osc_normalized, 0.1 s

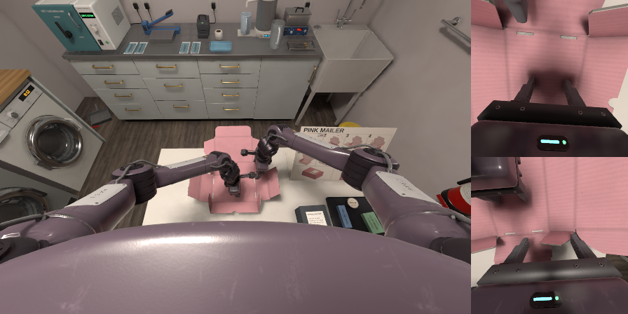R 492 -106 76, 2 11 -99, 100 3 2, 85. L 406 -11 16, 0 -17 -99, -100 -1 0, 59. Base. Head 0 60. Camera 121 1 840, 50 0 -87, 0 -100 0

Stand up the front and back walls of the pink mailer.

[-0.031, 0.000, 0.019, -0.005, 0.017, 0.005, -0.22, 0.000, 0.000, 0.000, 0.000, 0.000, 0.000, -0.09, 0.000, 0.000, 0.000, 0.000, 0.000]
